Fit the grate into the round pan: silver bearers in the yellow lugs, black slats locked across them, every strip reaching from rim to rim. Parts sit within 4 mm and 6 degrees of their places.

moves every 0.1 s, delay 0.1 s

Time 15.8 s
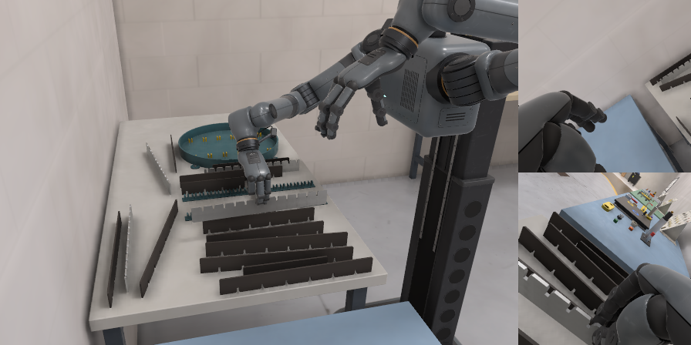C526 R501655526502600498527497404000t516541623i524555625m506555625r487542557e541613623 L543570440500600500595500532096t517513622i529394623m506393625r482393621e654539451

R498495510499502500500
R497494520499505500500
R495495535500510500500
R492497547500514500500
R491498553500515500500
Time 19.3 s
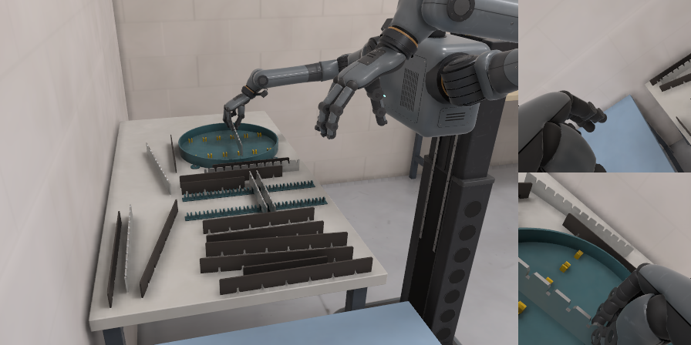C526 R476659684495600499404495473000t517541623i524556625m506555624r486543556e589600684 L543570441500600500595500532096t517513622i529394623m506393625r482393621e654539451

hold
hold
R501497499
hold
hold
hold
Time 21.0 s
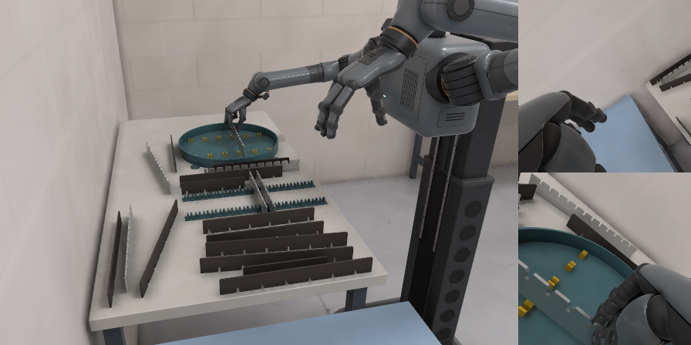C526 R477661683495600497404494472000t517541623i524555625m506554624r486543556e591600685 L543570441500600500595500532096t517513622i529394623m506393625r482393621e654539451

R501502500
R501503500
R501503499t504526489i499482492
R501503499
R500502500
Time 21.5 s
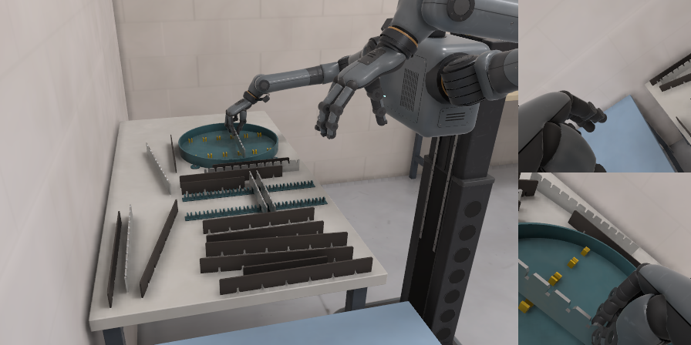C526 R477664683495600497404494472000t517540623i524555625m506554624r486543556e590602684 L543570441500600500595500532096t517513622i529394623m506393625r482393621e654539451

R500503500
R500503499
R501503500
R501503500
R501503499
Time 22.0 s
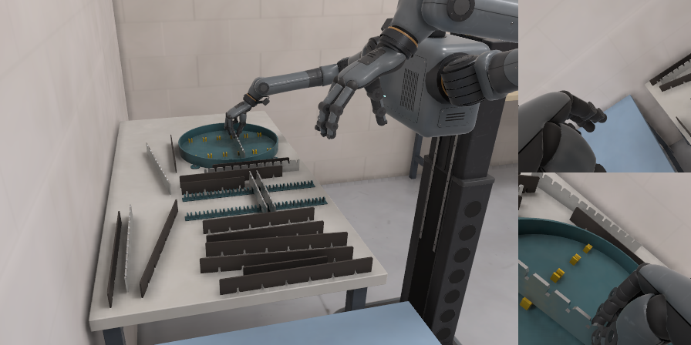C526 R477667683495600497404494472000t517540624i524555625m506554624r486543556e590603683 L543570441500600500595500532096t517513622i529394623m506393625r482393621e654539451

R501502499
R500501500
R500500500
hold
hold
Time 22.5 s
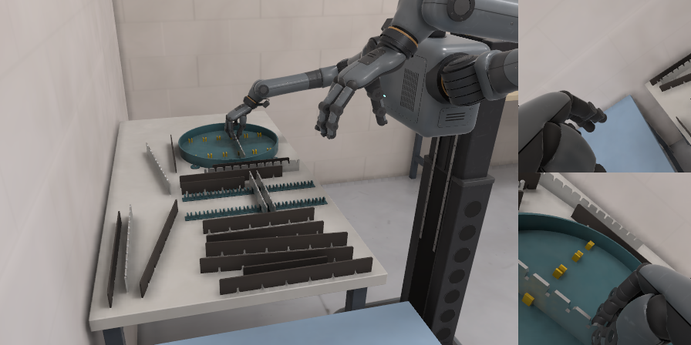C526 R477669683495600497404494472000t517540624i524555625m506554624r486543556e590604683 L543570441500600500595500532096t517513622i529394623m506393625r482393621e654539451

R500500499t502514495i499491496m500493496
Rt501500500i500499500m500499500
Rt500499500i500501500m500501500
Rt500499500i500501500m500502500
R500500500t500499500i500502500m500502500
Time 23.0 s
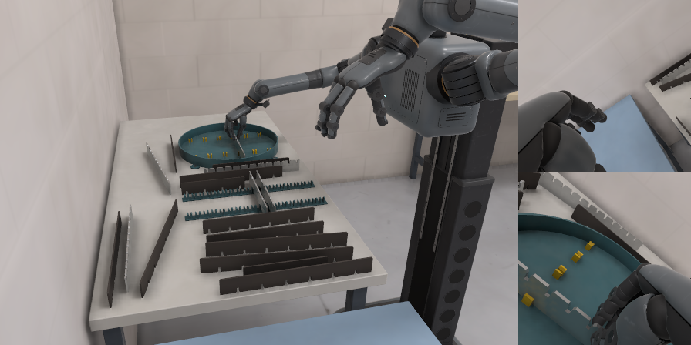C526 R477669683495600497404494473002t517538624i524557626m506556625r486543556e589604683 L544570440500600500595500532096t517513622i529394623m506393625r482393621e654539451

Rt500498500i500503500m500503500
R500500500t500497500i500503500
Rm500501500
Rr500499503
R500501500r500499505
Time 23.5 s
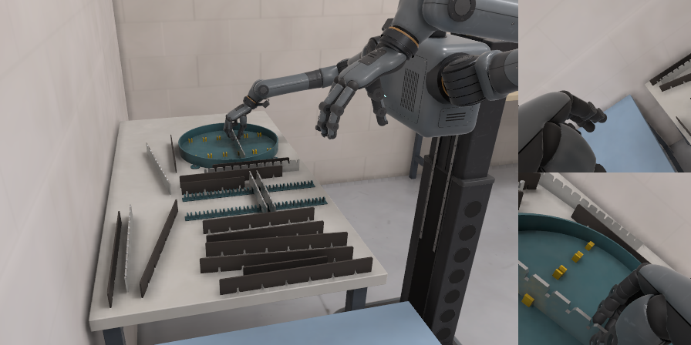C526 R477669683495600497404494472008t516535624i525560625m506559625r486543556e589604683 L544570440500600500595500532096t517513622i529394623m506393625r482393621e654539451

Ri500499499r500499505
Rr500499505
Rr500499505
Rr500499504
R500495500r500499503
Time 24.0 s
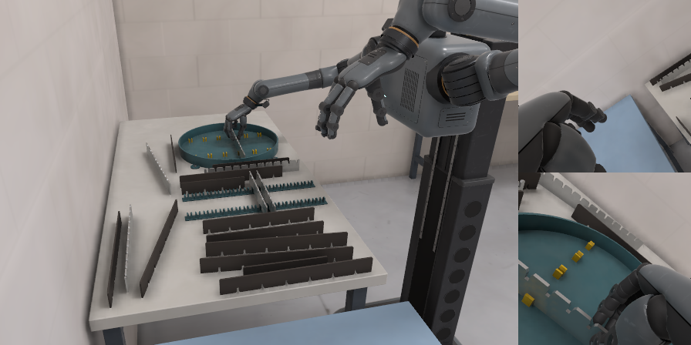C526 R477669683495600497404494472007t516535624i525559624m506559625r487541564e589604682 L544570440500600500595500532096t517513622i529394623m506393625r482393621e654539451

R500487500
R500480500
R501476500
R502477492500500499500
R504481477
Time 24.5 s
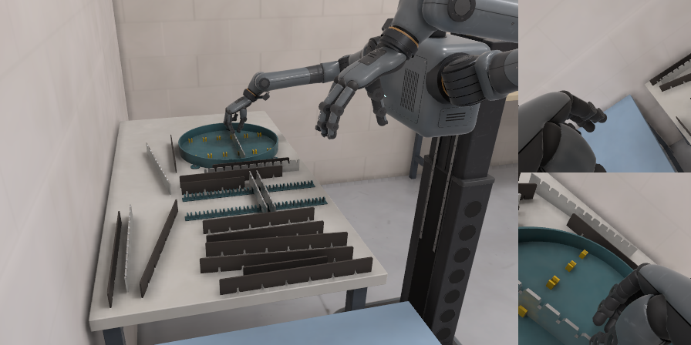C526 R477660683495600497404494473008t516535624i525559624m506559625r487540567e590601684 L544570440500600500595500532096t517513622i529394623m506393625r482393621e654539451

R507488463501501498500
R509494453501501497500
R510498448500500497500
R510500447500500498500
R509499448501500498500
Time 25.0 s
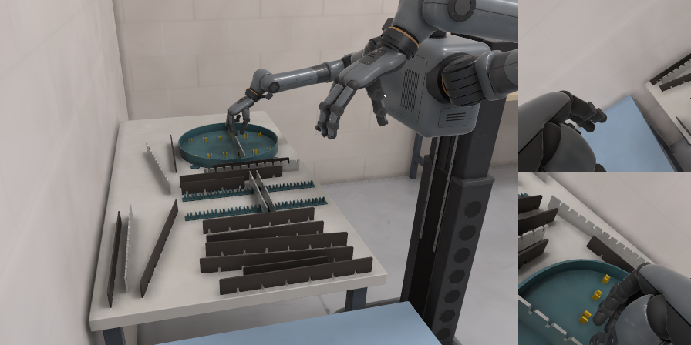C526 R481656662499600499404498473008t516535624i525559624m506559625r487540567e593600685 L544570440500600500595500532096t517513622i529394623m506393625r482393621e654539451

R509499448501500497500
R510499447
R510499447500500498500
R510499447501500497500
R510499447501500497500
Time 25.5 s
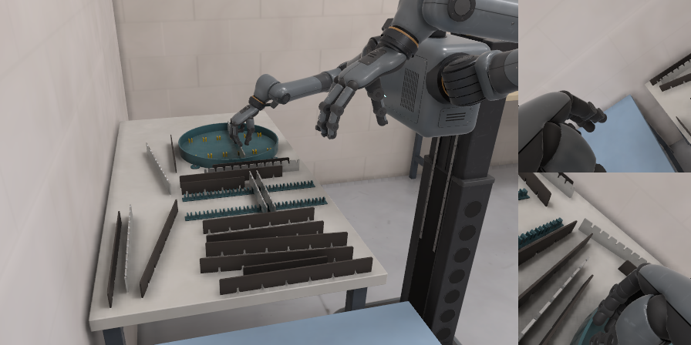C526 R486656633503600500403503474008t516535624i525559624m506559625r487540567e589606681 L544570440500600500595500532096t517513622i529394623m506393625r482393621e654539451

R510500448500500497500
R510500448500500497500
R510499448501500498500
R510499447501500498500
R510499447500500497500
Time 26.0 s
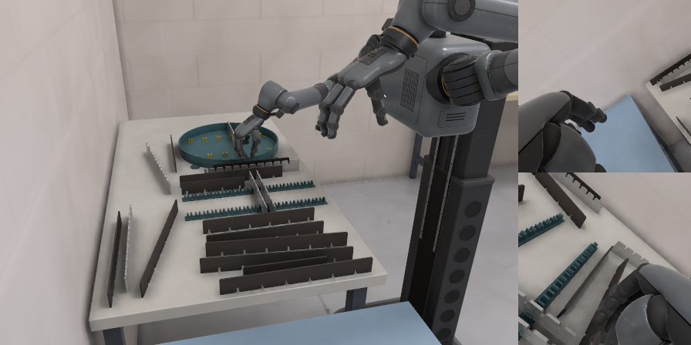C526 R492656602508600503404508475008t516535624i525559624m506559625r487540567e578616671 L543570441500600500595500532096t517513622i529394623m506393625r482393621e654539451

R510499448500500497500
R510501450501500498500
R510502452501500498500
R508506462500500498500
R504512480
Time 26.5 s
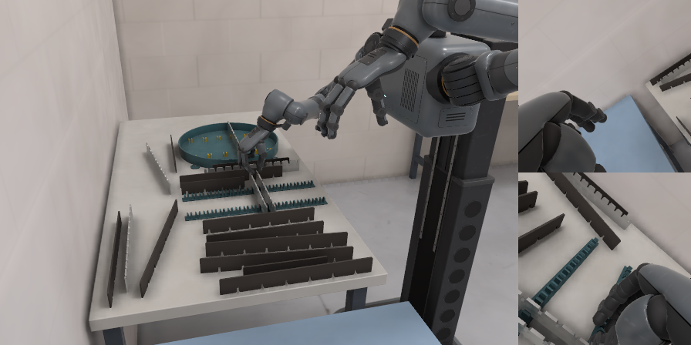C526 R498657574512599504404513476008t516535624i525559624m506559625r487540567e566624654 L543570440500600500595500532096t517513622i529394623m506393625r482393621e654539451

R501513494
hold
R500501501
hold
hold
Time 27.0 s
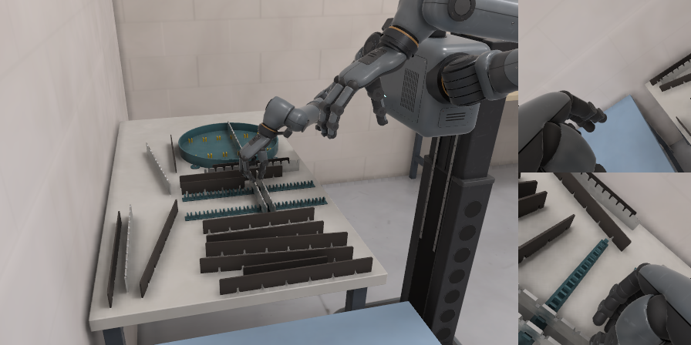C526 R498661571513599504404513476008t516535624i525559624m506559625r487540567e565626650 L544570441500600500595500532096t517513622i529394623m506393625r482393621e654539451

R501505499
R502511499
R502513500
R502512500501500499500
R501511500
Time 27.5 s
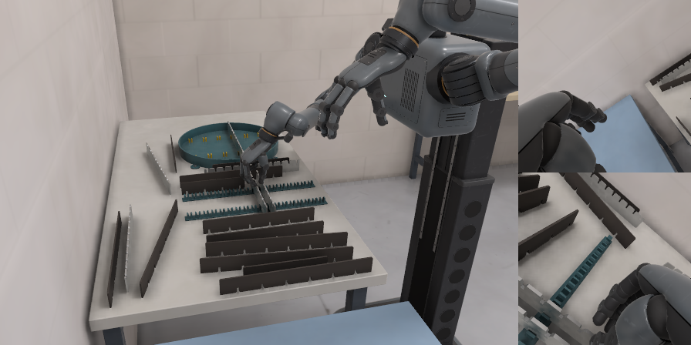C526 R499665571513599504404514476008t516535624i525559624m506559625r487540567e566627650 L544570440500600500595500532096t517513622i529394623m506393625r482393621e654539451

R500510500e501499502
R500509500
R500508500
hold
hold
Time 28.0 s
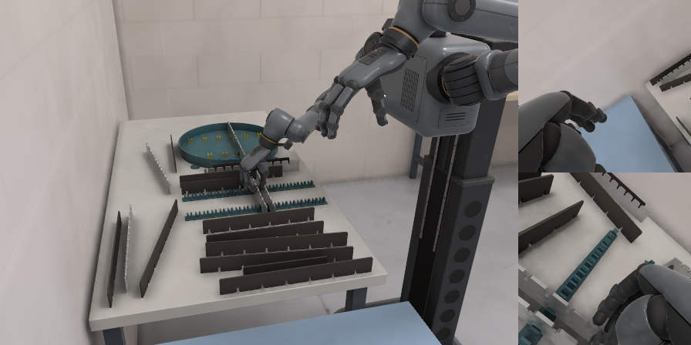C526 R499670571514599505404514476008t516535624i525559624m506559625r487540567e566627650 L543570440500600500595500532096t517513622i529394623m506393625r482393621e654539451

R500500500
hold
Rt500505500i500498500m500497500
Rt500507500i500496500m500495500
Rt500507499i500495500m500494499
Rt500502499i500495500m500499499
Rt501509497i500498499m500496498
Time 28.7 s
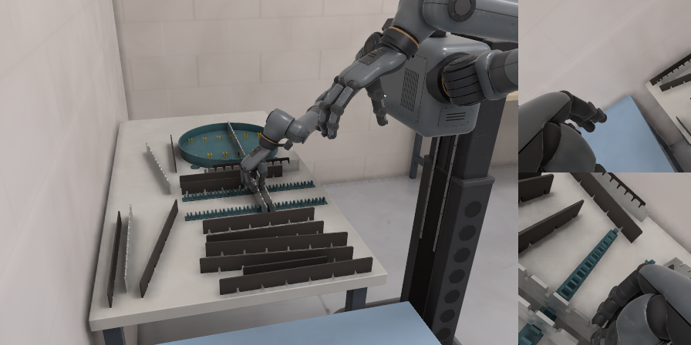C526 R499670571514599505404514476001t516538625i524557625m506556625r487540567e567627650 L544570440500600500595500532096t517513622i529394623m506393625r482393621e654539451

Rt503520493i499493497m500492496r500500498
Rt504529487i499488494m500487493r500500497
Rt504530486i499486494m500486493r500500497
Rr500500497
Rr500500497
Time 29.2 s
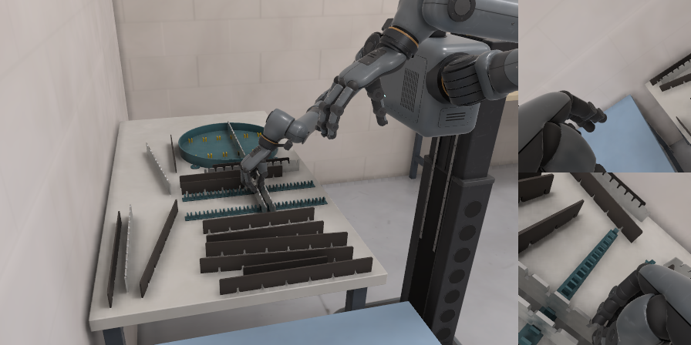C526 R499670571514599505404514476000t516541624i524556624m506555625r487540564e567627650 L543570440500600500595500532096t517513622i529394623m506393625r482393621e654539451

Rt505528487r500500497
hold
Rr500500497
hold
hold
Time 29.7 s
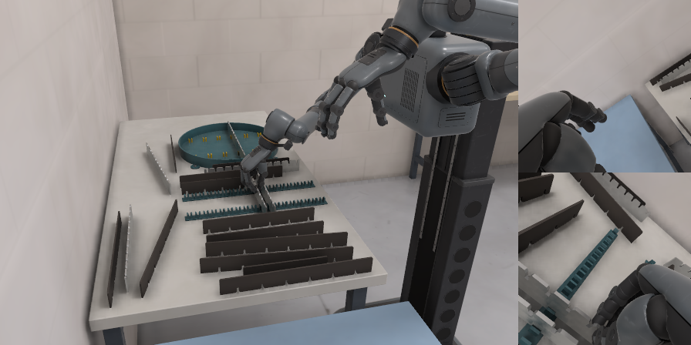C526 R499670571513599505404514476000t516541624i524556624m506555625r487540560e567627650 L543570440500600500595500532096t517513622i529394623m506393625r482393621e654539451

R501496501499499502500r500501499
R501492501498499504500
R501485500498499507500
R502479501497499509500i499486494r500501499
R502474501497499509500
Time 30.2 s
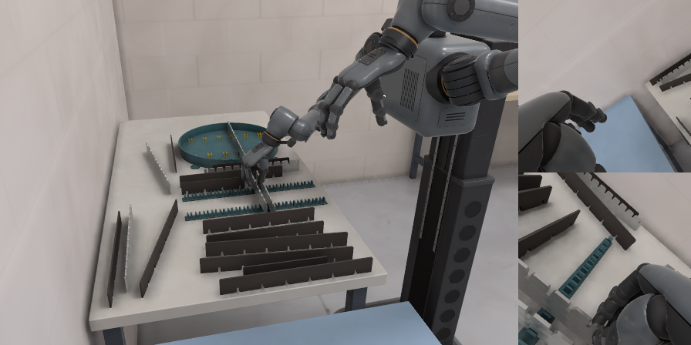C526 R499666571506600503404506474000t516541624i524556625m506555625r487541558e568627652 L543570440500600500595500532096t517513622i529394623m506393625r482393621e654539451

R501472501498499508500
R501475501499499505500
R501480500499499503500
R500488500
hold
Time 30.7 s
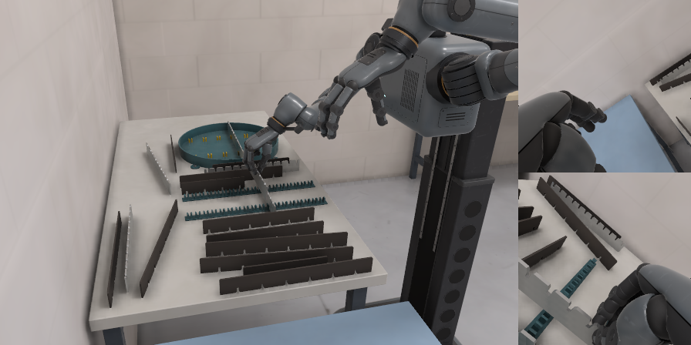C526 R499655571495600499404495472000t516541624i524556625m506555625r487542557e570626655 L543570440500600500595500532096t517513622i529394623m506393625r482393621e654539451

R500498500
hold
R500499501
R500498509
R499496519e506491516
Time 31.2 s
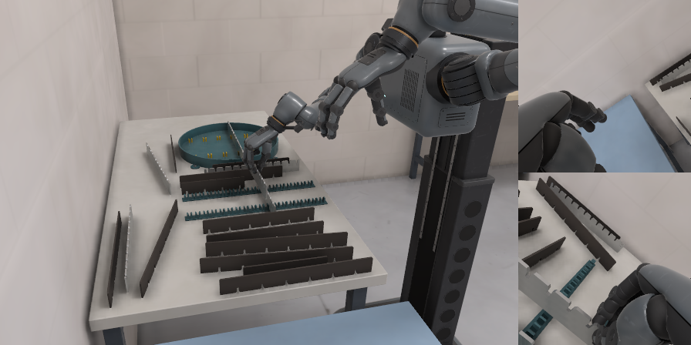C526 R499654571495600499404495472000t516541624i524556625m506555625r487542557e570626656 L543570440500600500595500532096t517513622i529394623m506393625r482393621e654539451

R496497533e511486525
R495499545e518483531
R494499550e522480533
R495499550e523477531
R496499551501501500500e524475529
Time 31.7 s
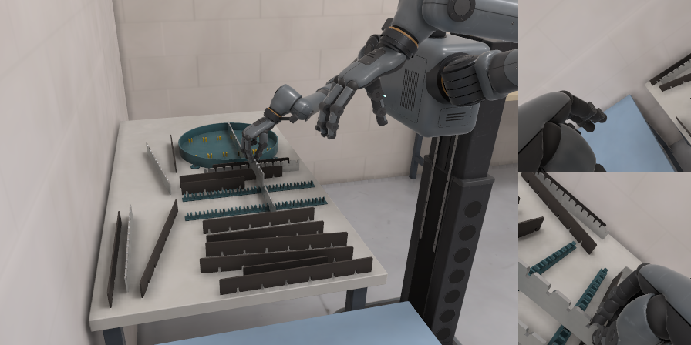C526 R497653590495600499404495472000t516541624i524556625m506555625r487542557e578618669 L543570441500600500595500532096t517513622i529394623m506393625r482393621e654539451

R496499551e524474526
R497499551e524472523
R498500551e524472521
R499500552501500500500e523472518
R500499552e522473515
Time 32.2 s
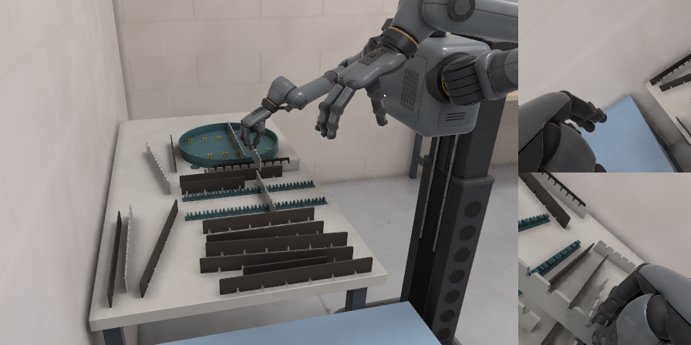C526 R495653618495600499404495472000t516541624i524556625m506555625r487542557e592603683 L543570440500600500595500532096t517513622i529394623m506393625r482393621e654538451

R501499551501501500500e522474512
R503499551e521474510
R504499552
R505500552501500500500
R507499551
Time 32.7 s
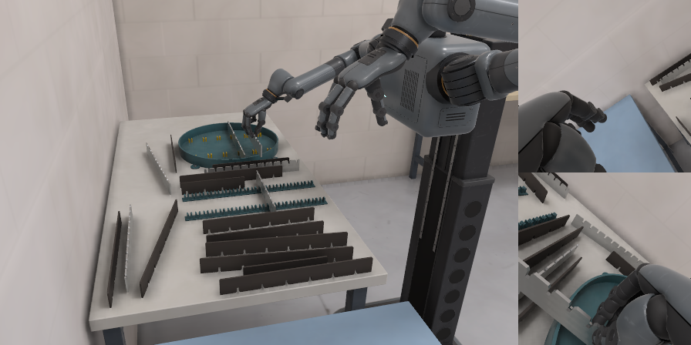C526 R496653650495600500404495472000t516541624i524556625m506555625r487542557e603589690 L543570440500600500595500532096t517513622i529394623m506393625r482393621e654539451

R508499551
R510499551501501500500
R512499550
R514499549e515498499
R514501545501500500500e515510497
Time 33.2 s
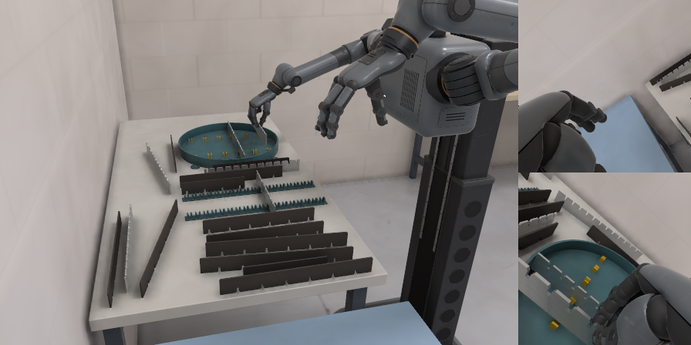C526 R502653677495600500404495472000t516541624i524556625m506555625r487542557e612579691 L543570440500600500595500532096t517513622i529394623m506393625r482393621e654539451

R510507531
R506511517501500499500
R502507506
hold
hold
